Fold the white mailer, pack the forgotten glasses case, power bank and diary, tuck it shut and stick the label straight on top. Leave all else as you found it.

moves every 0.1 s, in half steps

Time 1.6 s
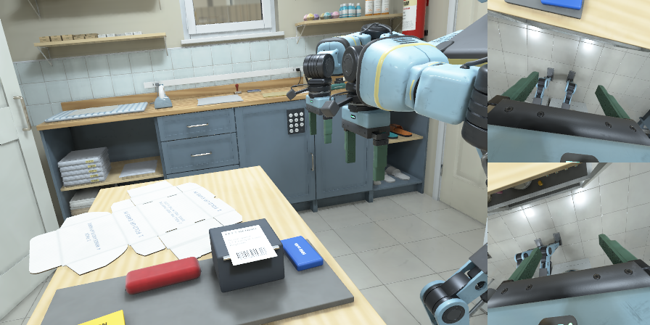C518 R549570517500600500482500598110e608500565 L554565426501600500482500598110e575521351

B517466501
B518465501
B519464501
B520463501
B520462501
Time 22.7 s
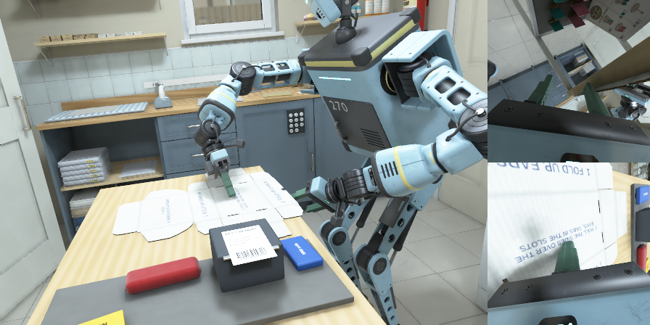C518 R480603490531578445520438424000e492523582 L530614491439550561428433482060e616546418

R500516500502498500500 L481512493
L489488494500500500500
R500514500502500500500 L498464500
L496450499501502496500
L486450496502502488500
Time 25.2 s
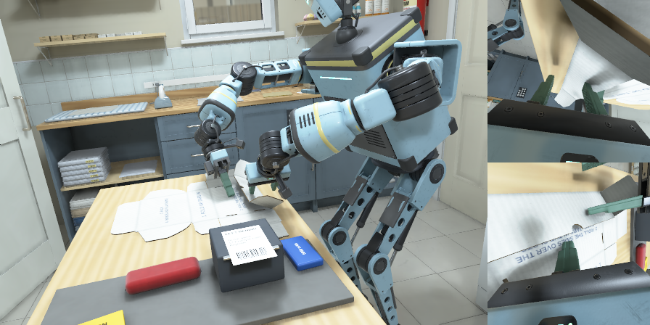C518 R480602490530578445520438424000e492524582 L503597484485573567403501477055e577525426

L512506500503498506500
L534484499508498517500
L554476491507498525500
L561484480502500531500
L559500468497500534500
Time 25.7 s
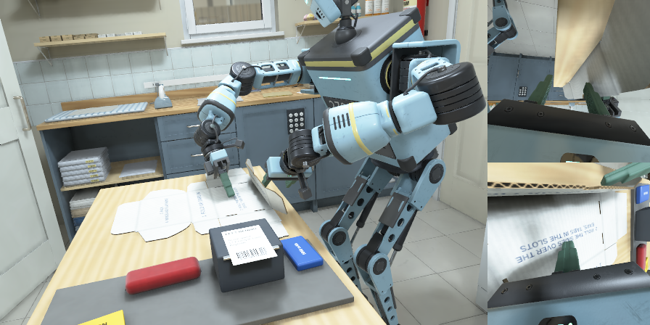C518 R480603490531578445520438424000e492524582 L514593482470566569405480477060e594527419

L554516459493500535500
L549530452491500535500
L543534451492500531500
L532522460499500508500e545506498
L522504473504500484500
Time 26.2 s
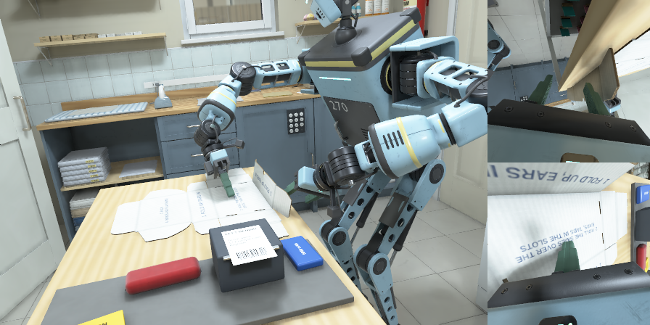C518 R480603490531578445520438424000e492524582 L526599470457561566411460478060e616532416

L515494480506500469500
L517492482509500463500
L515490482509500463500
L514490484509500465500
L510494489505500478500
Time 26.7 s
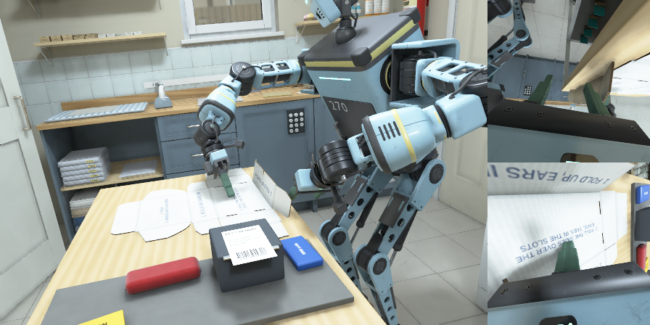C518 R480603490531578445520438424000e492524582 L530596466477567571403492476060e612528416

hold
hold
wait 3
L496502499
hold
hold
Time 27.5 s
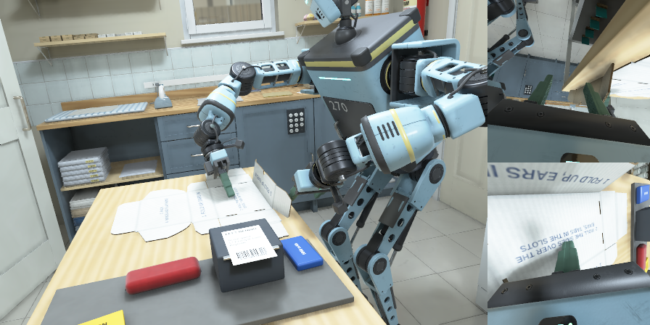C518 R480603490531578445520438424000e492524582 L530596466477567571403492476060e612528416

hold
L486502484500502498500
L472502468
L462502465500502500500
L462502471e461500505
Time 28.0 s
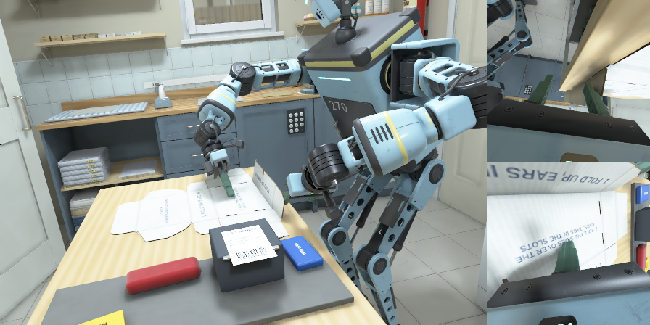C518 R480603490531578445520438424000e492524582 L524596460479567571403493477060e607529416

L456502480e457498506
L451500489
L453502502
L454500510500500500500
L457500522
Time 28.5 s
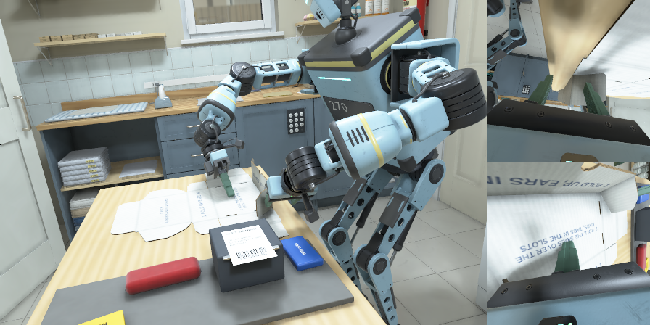C518 R480603490531578445520438424000e492524582 L512596460479567571403493478060e596530419

L461500531
L473500539
L486500544
L500502546e490492503
L506500545
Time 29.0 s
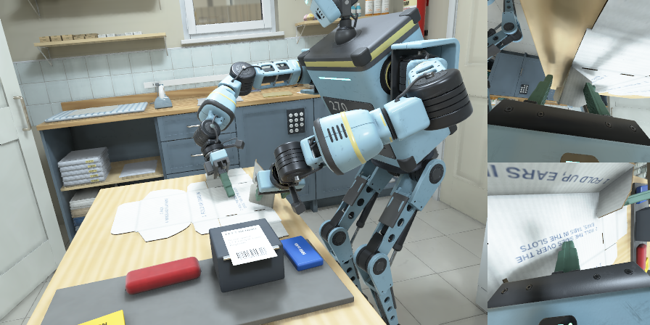C518 R480603490531578445520438424000e492524582 L508596471479567571403493477060e589529421

L499498534499494506500
L491498523498490512460
L492498511499492508460
R504510503 L499500504500498502460
R502482518 L502500500500500500460
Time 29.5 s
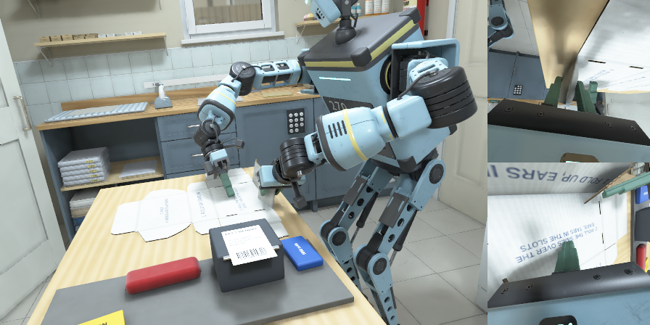C518 R480602491531578445520438424000e492523582 L507596475472566569405487473021e591528420

R497452536500498498540 L500500498500500500472
R488434543489494494540
R484438542478488487540
R480446544468484482538 L500502500
R476450543461480478500 L500498500
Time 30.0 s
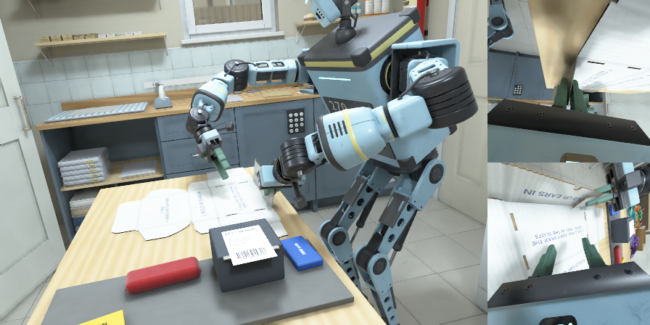C518 R476587502544563436520424438057e487521598 L507596475471566569405487473008e591528420

R476452545455478478500 L503478506503500492500
R475452547455480478500 L507456511504500486500
R475450549455480478500 L510446514504500484500
R475450549457480478500 L510444515504502482500e494464503
R475458551463482479500 L510444514504502482500
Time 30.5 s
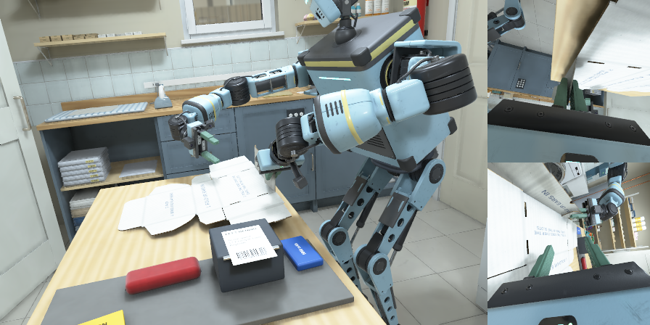C518 R469574515566524428510403477060e487537606 L509583478480567571404501472008e591522420

R475466553470486482500 L508444513504500482500
R472482557486492486500 L510448514504500482500
R470492558504498488500 L510444515504502484500
R467510562521506493500 L508444515504502484500
R465524566535512497500 L508444515504500482500
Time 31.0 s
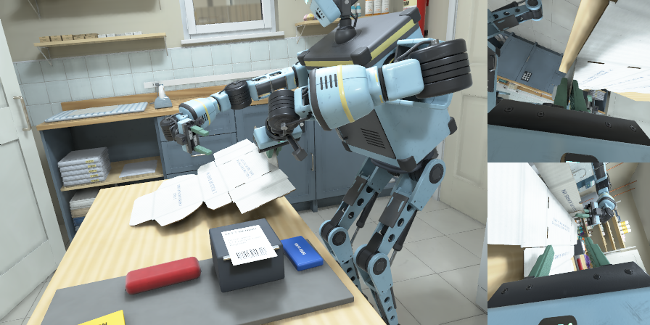C518 R461572531568517429500403477060e487541606 L511568482490567573405516473008e589515421

R464532570544516500500 L508444513504500482500e494490503
R467532564546516500500 L510444514504502482500
R478520539528510500500 L510446514504502482500
R492510513510502499500 L508450513504500484500
L505466507
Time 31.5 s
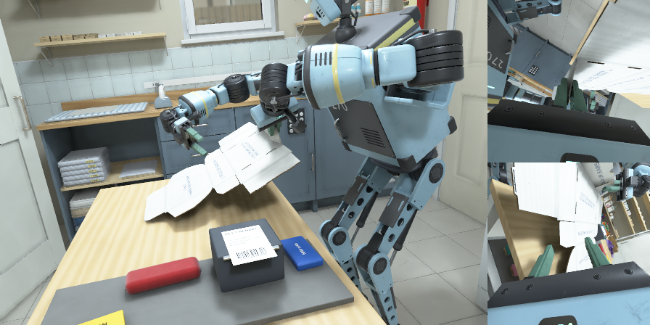C518 R455577542562535430496412453060e486535616 L513553486500565576409531473008e587511423

L502488502
hold
hold
hold
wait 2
R517520482482510498500
